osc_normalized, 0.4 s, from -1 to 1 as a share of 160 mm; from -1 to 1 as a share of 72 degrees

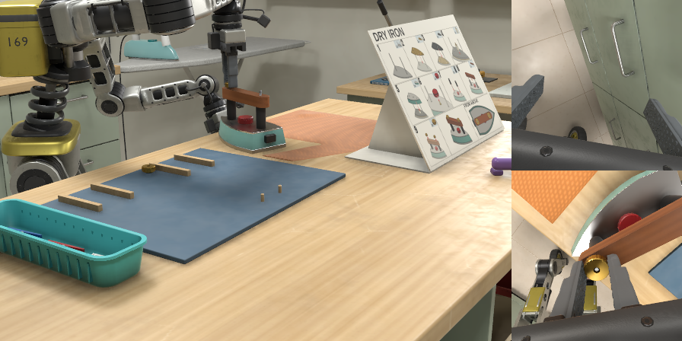R 407 -168 1035, 3 0 -100, 19 -98 0, 25. L 445 195 762, 29 -30 -91, 19 -91 36, 110. Base. Camera 229 -1784 1316, 14 95 -29, 99 -15 -2

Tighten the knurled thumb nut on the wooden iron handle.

[0.000, 0.000, 0.000, -0.001, 0.000, -0.030, 1.00, 0.000, 0.000, 0.000, 0.000, 0.000, 0.000, -1.00, 0.000, 0.000, 0.000]
